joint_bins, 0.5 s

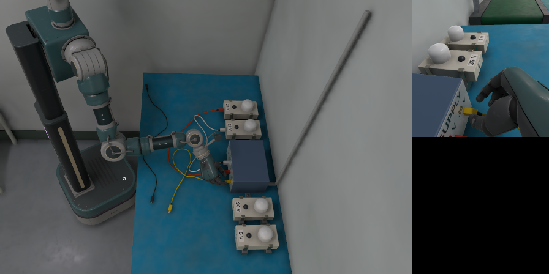R joints -7 26 26 91 -21 -71 124, 390 -624 822, 55 -38 -74, -58 -82 -1, 11, tips 15 28 125, 16 66 126, 6 43 74, -10 40 66, -22 39 60. Torso joints 749. Base. Camera -192 -1138 2224, 37 43 -82, 83 -55 9

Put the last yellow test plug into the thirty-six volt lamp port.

144 111 133 139 92 64 156 29 128 128 128 128 128 128 128 128 128 128 128 128 128 128 128 128 128 128 128
